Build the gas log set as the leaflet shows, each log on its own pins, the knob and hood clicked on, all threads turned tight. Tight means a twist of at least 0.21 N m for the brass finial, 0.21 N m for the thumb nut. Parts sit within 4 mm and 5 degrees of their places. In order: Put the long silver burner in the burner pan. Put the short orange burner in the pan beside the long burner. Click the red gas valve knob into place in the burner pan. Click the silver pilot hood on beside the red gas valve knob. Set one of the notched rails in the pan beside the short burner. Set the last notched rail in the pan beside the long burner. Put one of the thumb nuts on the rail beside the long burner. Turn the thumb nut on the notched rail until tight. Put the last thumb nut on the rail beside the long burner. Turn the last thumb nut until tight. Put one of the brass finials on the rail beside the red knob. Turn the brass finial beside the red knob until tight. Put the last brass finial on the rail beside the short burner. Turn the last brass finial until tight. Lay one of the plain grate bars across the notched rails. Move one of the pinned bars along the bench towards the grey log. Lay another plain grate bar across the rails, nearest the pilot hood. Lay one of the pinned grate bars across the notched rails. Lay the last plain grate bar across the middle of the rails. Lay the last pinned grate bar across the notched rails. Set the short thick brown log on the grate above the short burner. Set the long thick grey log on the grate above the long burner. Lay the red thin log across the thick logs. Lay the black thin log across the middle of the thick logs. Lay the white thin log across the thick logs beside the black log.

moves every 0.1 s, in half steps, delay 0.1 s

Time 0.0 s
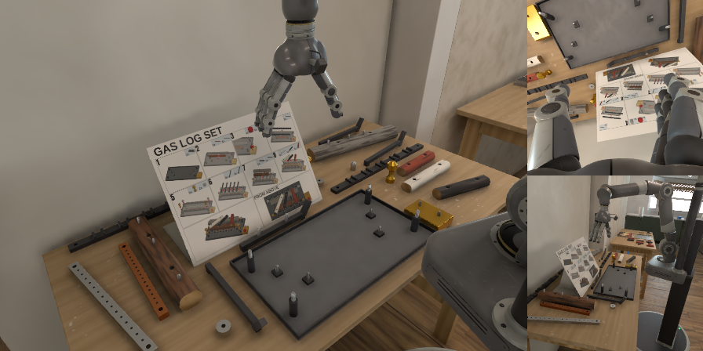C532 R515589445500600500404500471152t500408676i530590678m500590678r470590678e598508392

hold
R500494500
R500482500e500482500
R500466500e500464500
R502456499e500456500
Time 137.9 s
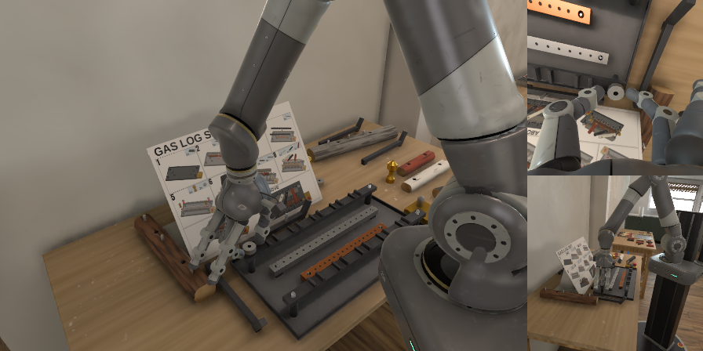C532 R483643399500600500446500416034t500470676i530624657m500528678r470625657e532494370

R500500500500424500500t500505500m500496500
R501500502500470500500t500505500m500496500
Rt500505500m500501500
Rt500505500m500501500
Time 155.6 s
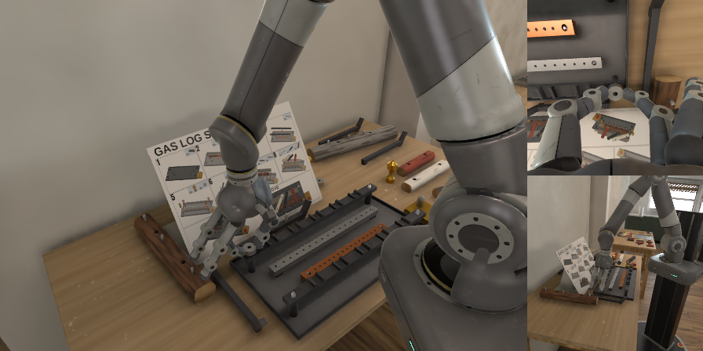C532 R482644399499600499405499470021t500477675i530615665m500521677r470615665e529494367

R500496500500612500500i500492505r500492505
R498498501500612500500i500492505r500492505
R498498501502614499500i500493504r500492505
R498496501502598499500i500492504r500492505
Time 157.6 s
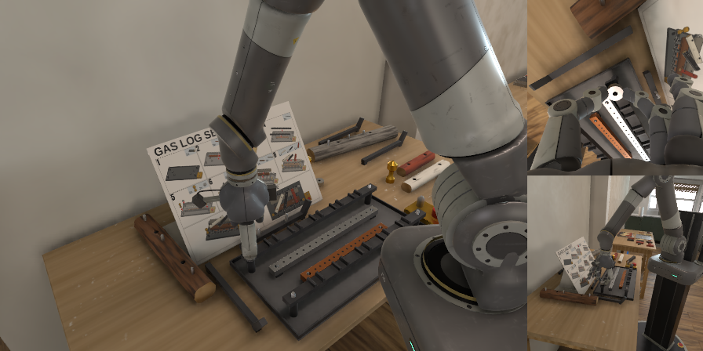C532 R482644399500600501498499600021t500477675i530595676m500521677r470597676e521495354

R501498502500536500500
R501498502500536500500
R501496502500536500500
R501496502500536500500
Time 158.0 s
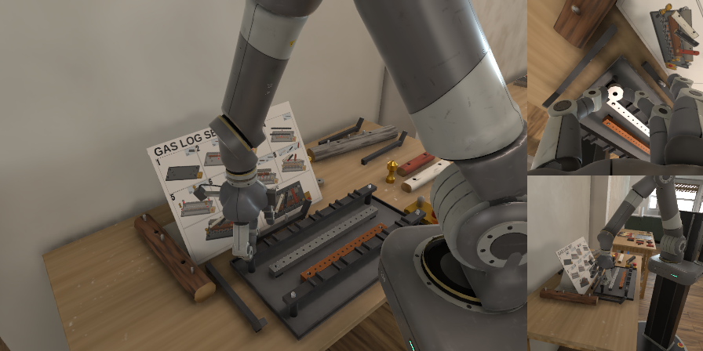C532 R482644399500600501523499597021t500477675i530595676m500521677r470597676e519496353

R501498502500538500500
R501498502500538500500
R501496502500536500500
R501498502500536500500
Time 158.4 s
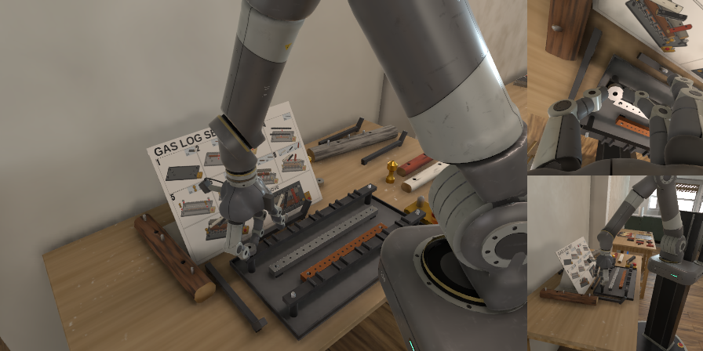C532 R482644399500600501550499586021t500477675i530595676m500521677r470597676e518496350

R501498502500536500500
R501496502500536500500e497502497
R501496502500538500500
R501498502500538500500
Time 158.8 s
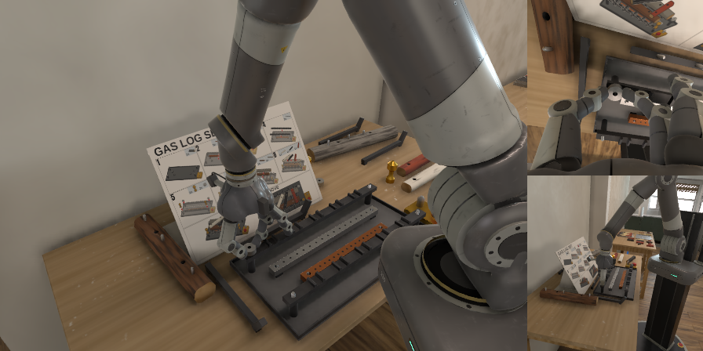C532 R482644399500600501575499566020t500477675i530595676m500521677r470597676e516497348

R501498502500538500500
R503498501498538501500
R503498501498534501500
R502498499500526500500
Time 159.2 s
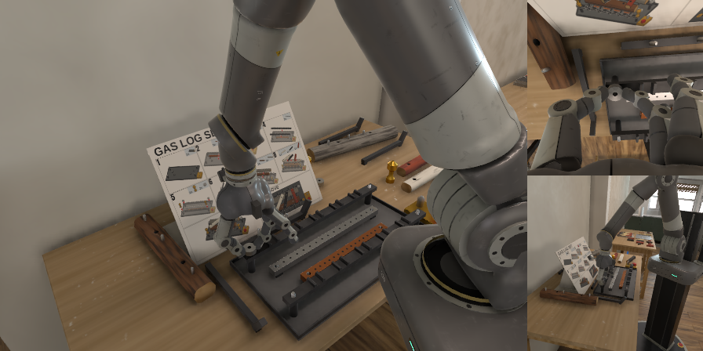C532 R482644399500600500590500543020t500477675i530595676m500521677r470597676e514498346

R502498499500518500500
R500500500500500500500
hold
hold
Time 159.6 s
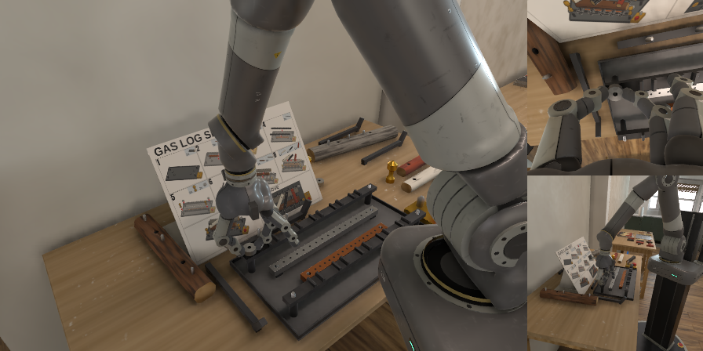C532 R482644399501600501592499540020t500477674i530595676m500521677r470597676e513498345

hold
hold
R500498500500504500500
R500498500500516500500
R500498500500530500500
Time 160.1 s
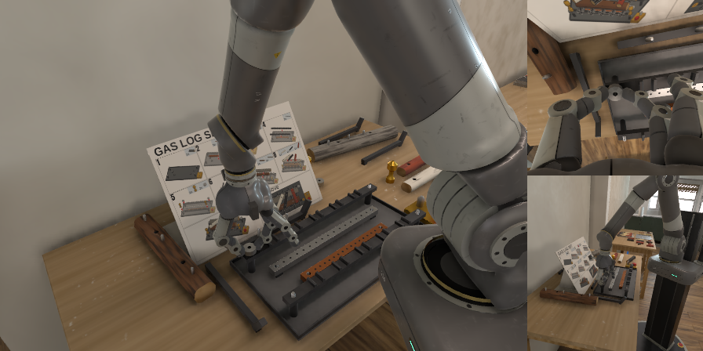C532 R482644399501600501593499536020t500477674i530595676m500521677r470597676e513499344

R500496500500536500500
R500496500500534500500
R500496500499522503500
hold
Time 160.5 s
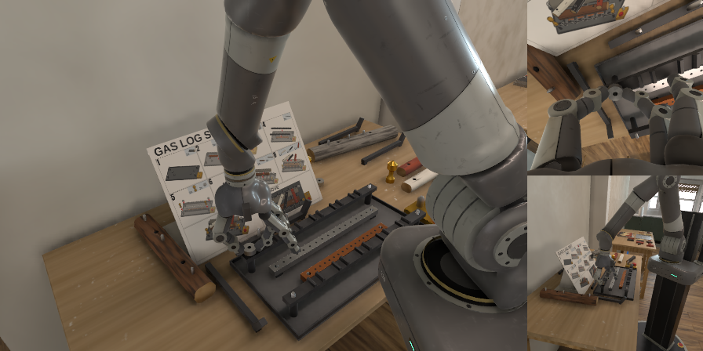C532 R482644399501600501599499516020t500477674i530595676m500521677r470597676e512499342

R500496500500504500500
hold
hold
hold
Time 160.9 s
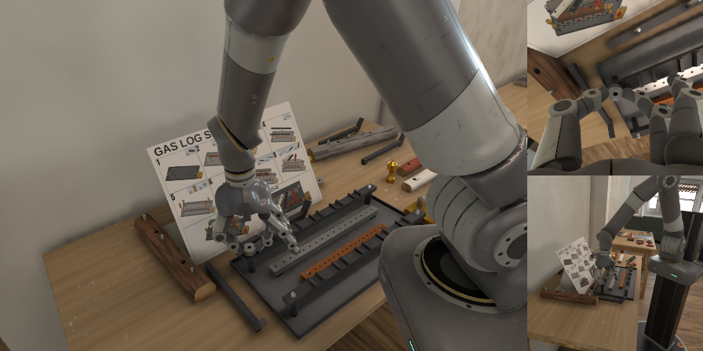C532 R482644399501600501599499516020t500477674i530595676m500521677r470597676e512500342

hold
R500494500
R500492500
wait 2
R500492500500512500500
R500494500500520500500
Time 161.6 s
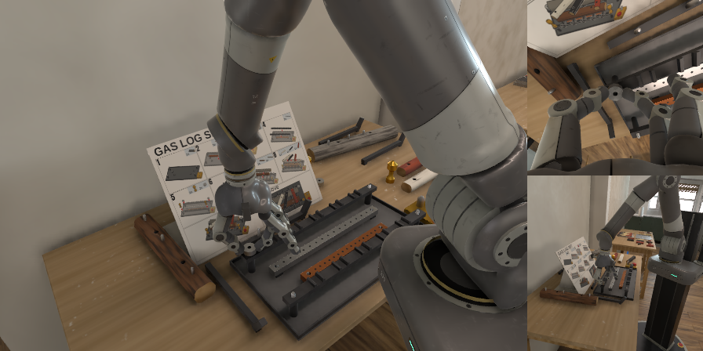C532 R482644399501600501599499516020t500477674i530595676m500521677r470597676e512500342

R500494500501516502500
hold
hold
R500492500t500529486m500456475
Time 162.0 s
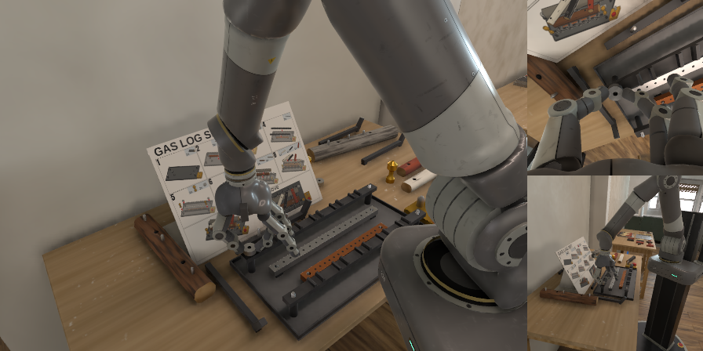C532 R482644399501600501600499508021t500477674i530595676m500521677r470597676e511500341

Rt500510496m500483494
Rt500499500m500501500
Rt500498500m500501500
Rt500497500m500502499
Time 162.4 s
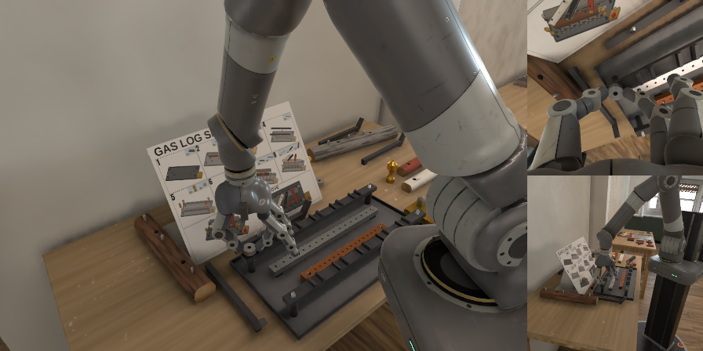C532 R482643399500600501600500507025t500476675i530595676m500524678r470597676e512499341

Rt500496500m500502499
hold
Rt500499500
Rt500499500i500511494m500502500r500510494
R502504499t500498501i500517491r500516490
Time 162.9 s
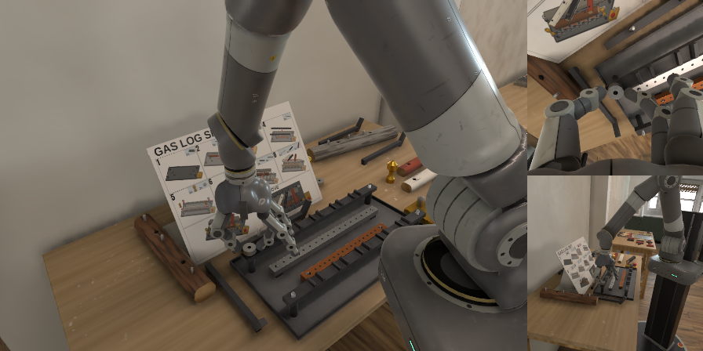C532 R482643399500600501600499506031t500472675i530595676m500526677r470597676e512499341

Ri500517490m500502501r500520487
Rt500498501i500516489r500516489
Ri500513490r500512491
Rt500499500i500511492r500507494
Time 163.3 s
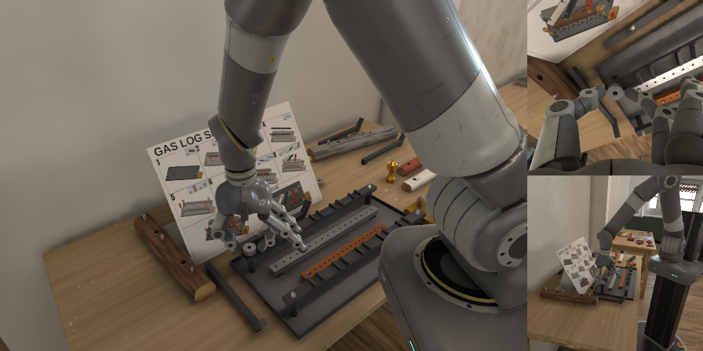C532 R482644399501600501600499506034t500471676i530616664m500528678r470618662e511500341

R500492500t500499500r500505496
R500474500
R514462507498502501500t500499500i500501499
R536464520
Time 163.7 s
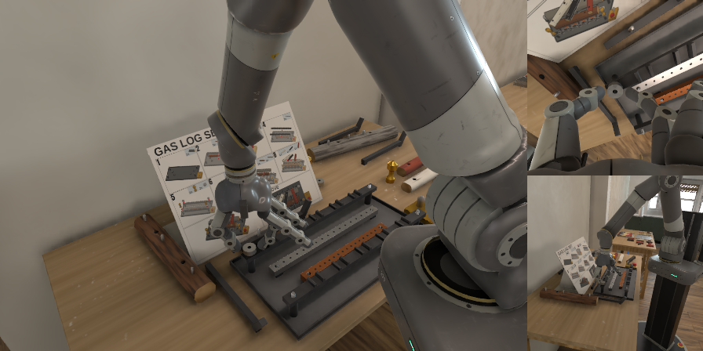C532 R483640399500600501600500506035t500470676i530623658m500528678r470625657e515497340

R562476535498504501500t500499500m500501500
R585490549497506499500
R601500560497506499500
R607502564498506501500
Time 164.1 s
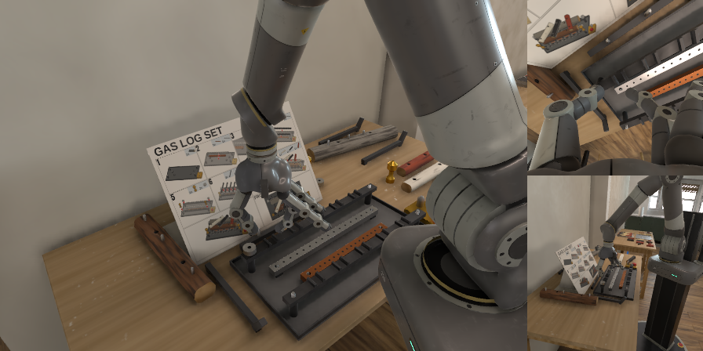C532 R498636408500600499600500503037t500469676i530623658m500529678r470625657e522494348

R607502566498506501500
R606504567498508501500
R603504570497508499500
R602502573497508499500
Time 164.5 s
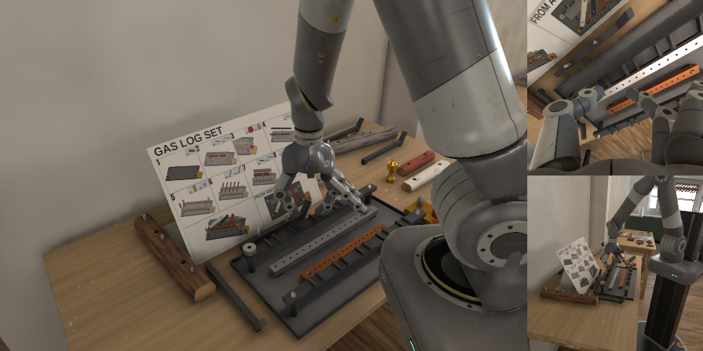C532 R522636423498600497600502497037t500469676i530623658m500529678r470625657e525494361

R600502573498510501500
R599504576498512501500
R595504582497512499500
R588502587496512500500
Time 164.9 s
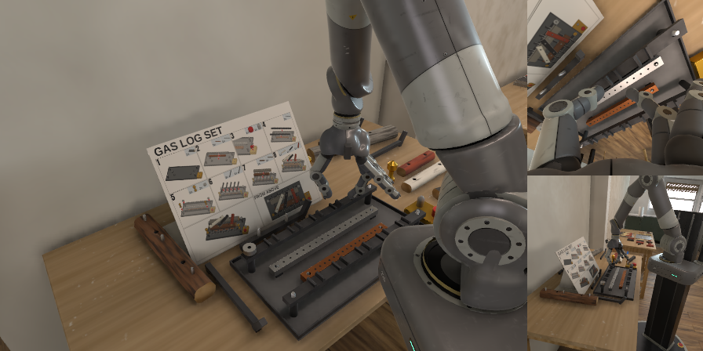C532 R544637440497600495599502489037t500469676i530623658m500529678r470625657e526500379

R578502593496514500500
R564504603496516500500
R534506609494518500500
R495510608494520502500
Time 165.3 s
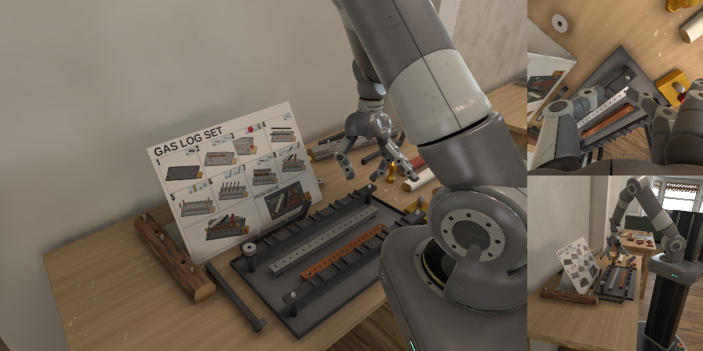C532 R560638462496599490597501478037t500469676i530623658m500529678r470625657e528513400

R453512595494520500500
R417514576494520500500
R400522557496516502500
R408536538498512501500
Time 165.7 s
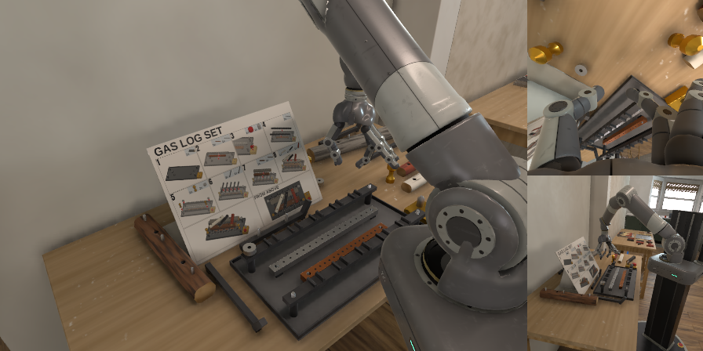C532 R548641481494599484593500463037t500469676i530623658m500529678r470625657e522527410

R429540523500508500500
R453534511500504500500
R474522504
R490510502
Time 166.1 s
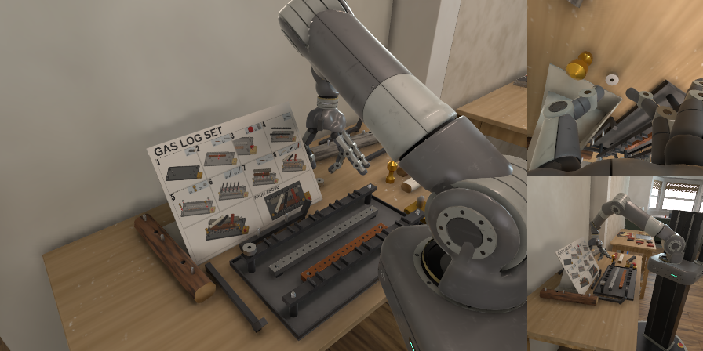C532 R534649486494598483591499458037t500469676i530623658m500529678r470625657e518535413

hold
hold
hold
hold
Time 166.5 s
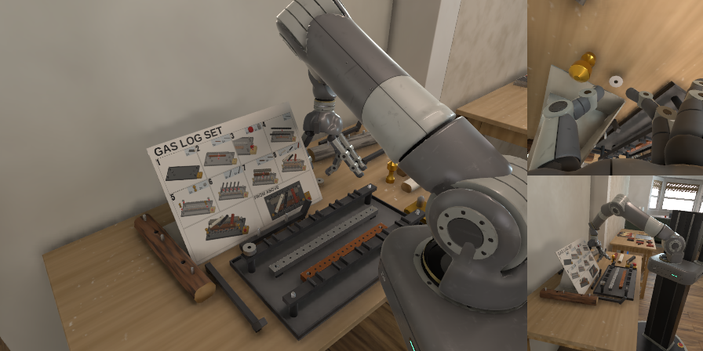C532 R533650486493598484591499459037t500469676i530623658m500529678r470625657e518535413

hold
R500498500
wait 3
R501514497
R503526497
R506532498
